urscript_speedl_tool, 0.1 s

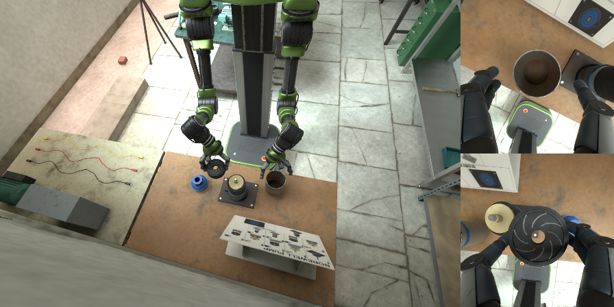R -163 902 422, -3 93 -37, -100 -1 7, 82, tips 0 -49 145, 12 50 146, -12 51 146. L 120 974 408, 6 93 -37, -99 0 -15, 120, tips 0 69 146, 12 -68 147, -12 -68 147. Base. Camera 1961, -9 87 48, 99 10 0

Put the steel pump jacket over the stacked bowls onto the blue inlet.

speedl(in_tool([0.098, -0.201, 0.048, 0.09, 0.00, -0.27]), a=5) # right
rq_move(118) # right
set_thumb([0.000, 0.000, 0.000]) # right
set_index([0.000, 0.000, 0.000]) # right
set_middle([0.000, 0.000, 0.000]) # right
speedl(in_tool([0.000, 0.000, 0.000, 0.00, 0.00, 0.00]), a=5) # left
rq_move(11) # left
set_thumb([0.000, 0.000, 0.000]) # left
set_index([0.000, 0.000, 0.000]) # left
set_middle([0.000, 0.000, 0.000]) # left
set_base([0.000, 0.000, 0.00])
